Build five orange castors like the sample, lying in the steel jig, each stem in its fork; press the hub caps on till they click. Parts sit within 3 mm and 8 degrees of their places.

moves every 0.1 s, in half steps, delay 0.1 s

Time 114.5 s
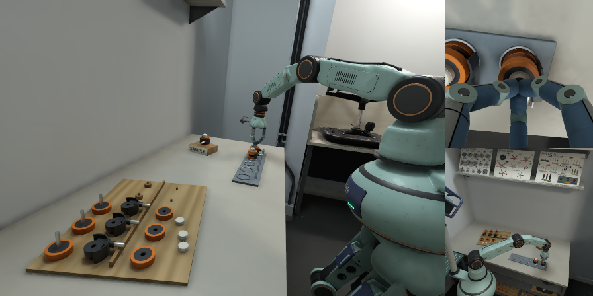C517 R554576548499600500562501578004t500489643i508504643m492505643e589478476

R470454466t500472504i529517504m471517504
R453462444502492501500t500480501
R441482426504486505500
R432494418505482508500
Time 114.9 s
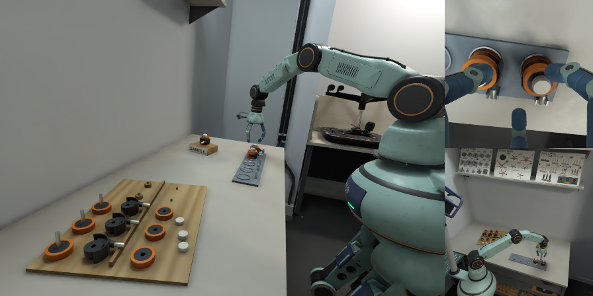C517 R544569536497600502558500582067t500458647i536521647m464521647e584465469

R432498418505480508500t500499500
R432500418505480508500
R432500418505480508500
R433500419505480508500
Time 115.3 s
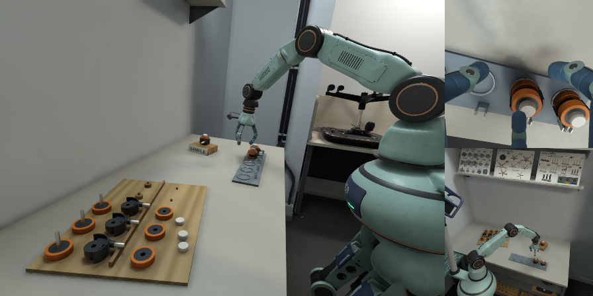C517 R529568518491599505545500589069t500457647i537521647m463522647e577456459

R432500418505480508500
R433500419505480508500
R432502418505480508500
R432500421505480508500
